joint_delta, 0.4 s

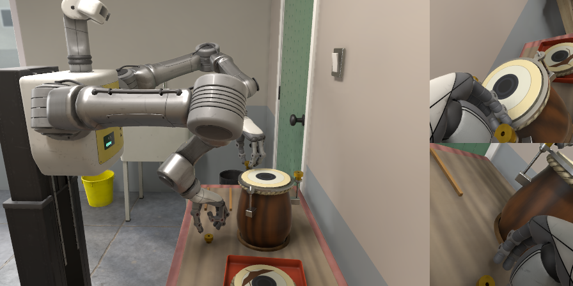R joints 90 40 -110 133 -153 64 -73, 423 -59 72, 0 0 -100, 88 47 0, 39, tips 14 24 134, 26 78 135, 7 79 135, -11 44 71. L joints 96 60 -94 113 -103 40 -142, 549 70 237, 0 0 -100, -72 69 0, 21, tips 15 -32 134, 26 -68 135, 7 -70 134, -11 -47 60. Torso joints 696. Base. Camera 481 -928 595, -4 96 -28, 100 4 -1

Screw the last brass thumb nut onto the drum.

R462485490480462507503489t501506500i500493500m500495500r500500501 L500500500500500500500485t500491498i499506498m500503499r500500500 B500500500
